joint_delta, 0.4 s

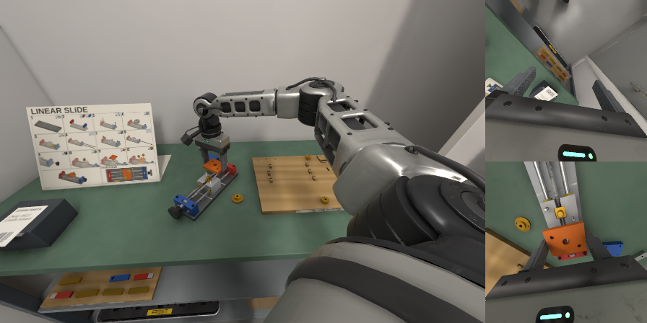R joints 99 49 -106 81 -83 83 -75, 514 -305 95, 0 -1 -100, 96 28 0, 70. L joints -35 134 52 96 125 -94 38, 420 262 301, 0 0 -100, 0 100 0, 110. Torso joints 436. Base. Head -43 36. Camera 104 -60 445, 59 -55 -59, -68 -73 0

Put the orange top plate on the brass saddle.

R501500501507499500509490 B500500500
